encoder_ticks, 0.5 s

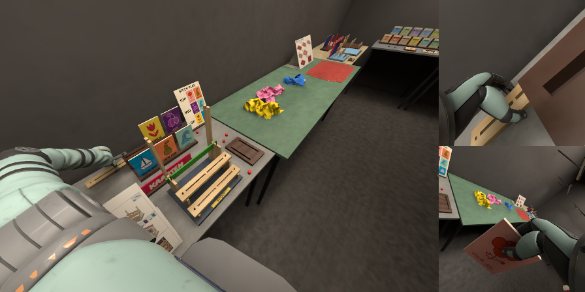R joints 131 103 -106 114 119 -66 41, 450 -328 500, 16 5 -99, 95 25 17, 3, tips 14 31 105, 21 46 106, 6 47 106. L joints 1 83 -50 61 59 -32 103, 229 767 12, 0 0 -100, -21 -98 0, 42, tips 13 -12 104, 20 -67 105, 5 -67 105. Torso joints 331. Base. Head 28 44. Camera 87 39 661, 60 34 -73, 47 -88 -2
3543,3224,844,3341,3399,1292,2513,3,14,31,105,21,46,106,6,47,106,2065,2995,1483,2747,2720,1689,3223,42,13,-12,104,20,-67,105,5,-67,105,331,0,0,2048,2367,2551

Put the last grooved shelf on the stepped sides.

3544,3225,844,3341,3399,1292,2512,0,14,35,104,20,44,105,6,45,105,2044,3045,1491,2800,2739,1680,3240,27,13,-22,103,20,-63,105,5,-62,104,331,0,0,2048,2366,2551
